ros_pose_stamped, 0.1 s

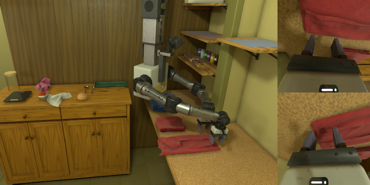R 688 -243 70, -7 -6 -100, -72 -69 9, 50. L 565 -155 73, -4 -4 -100, -72 -69 6, 49. Base. Camera 930 -1470 891, -54 75 -39, 81 59 2
right_pose: {position: {x: 0.6883, y: -0.2433, z: 0.0700}, orientation: {x: 0.920, y: -0.390, z: -0.020, w: 0.041}}
right_gripper: {position: 0.0497}
left_pose: {position: {x: 0.5654, y: -0.1550, z: 0.0725}, orientation: {x: 0.920, y: -0.392, z: -0.012, w: 0.027}}
left_gripper: {position: 0.0494}
base: {forward: 0.0000, left: 0.0000, turn_left: 0.000}

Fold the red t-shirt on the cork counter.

right_pose: {position: {x: 0.6984, y: -0.2317, z: 0.0620}, orientation: {x: 0.920, y: -0.390, z: -0.019, w: 0.046}}
left_pose: {position: {x: 0.5882, y: -0.1401, z: 0.0635}, orientation: {x: 0.919, y: -0.391, z: -0.016, w: 0.036}}
base: {forward: 0.0001, left: 0.0000, turn_left: 0.000}
